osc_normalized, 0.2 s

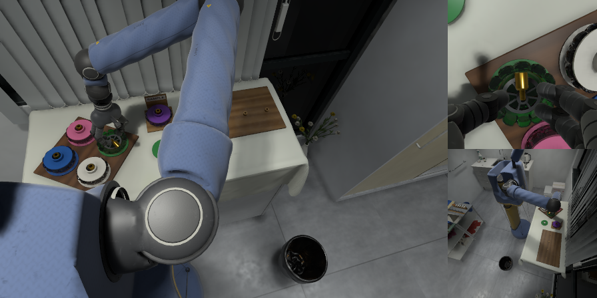R 598 33 993, -4 11 -99, -56 82 12, 34, tips 0 -29 176, 15 28 178, -15 27 178. Base. Camera -48 -267 1908, 50 -14 -86, -16 -99 7

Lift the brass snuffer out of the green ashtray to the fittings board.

[0.002, 0.005, -0.050, 0.003, 0.001, 0.001, 0.64, 0.000, 0.000, 0.000, 0.000, 0.000, 0.000, 0.000, -0.007, -0.001, 0.000, 0.000, 0.000]
